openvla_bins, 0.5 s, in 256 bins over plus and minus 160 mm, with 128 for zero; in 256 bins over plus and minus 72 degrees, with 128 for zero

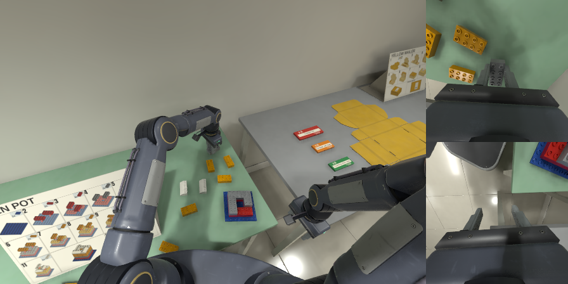R 295 293 636, 0 67 74, -41 -68 61, 66. L -9 36 928, 0 67 74, -59 -60 54, 30. Base. Camera 759, 0 -67 -74

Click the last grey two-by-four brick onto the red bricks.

128 128 128 128 128 128 154 167 186 45 128 145 146 0 128 128 128
